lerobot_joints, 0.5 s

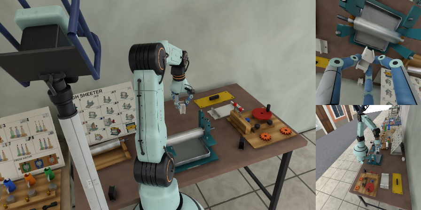R joints 35 9 104 6 60 -118, 357 -242 248, 0 1 -100, 17 99 1, 24, tips 0 -26 147, 14 9 144, -14 9 144. Torso joints 251. Base. Camera -629 100 978, 80 -18 -57, -29 -95 -10
{"j1.pos": 34.7, "j2.pos": 8.9, "j3.pos": 104.2, "j4.pos": 6.2, "j5.pos": 60.0, "j6.pos": -117.9, "grip.pos": 17, "thumb_x.pos": 0.0, "thumb_y.pos": -26.3, "thumb_z.pos": 146.8, "index_x.pos": 14.3, "index_y.pos": 9.3, "index_z.pos": 144.2, "middle_x.pos": -14.3, "middle_y.pos": 9.5, "middle_z.pos": 144.2, "t1.pos": 251.4, "forward.pos": 0.0, "left.pos": 0.0, "turn_left.pos": 0.0}

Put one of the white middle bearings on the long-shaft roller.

{"j1.pos": 48.3, "j2.pos": 9.2, "j3.pos": 102.2, "j4.pos": 7.6, "j5.pos": 63.3, "j6.pos": -141.5, "grip.pos": 7, "thumb_x.pos": 0.0, "thumb_y.pos": -8.3, "thumb_z.pos": 139.8, "index_x.pos": 14.2, "index_y.pos": -1.0, "index_z.pos": 141.7, "middle_x.pos": -14.2, "middle_y.pos": -0.7, "middle_z.pos": 141.8, "t1.pos": 251.4, "forward.pos": 0.0, "left.pos": 0.0, "turn_left.pos": 0.0}
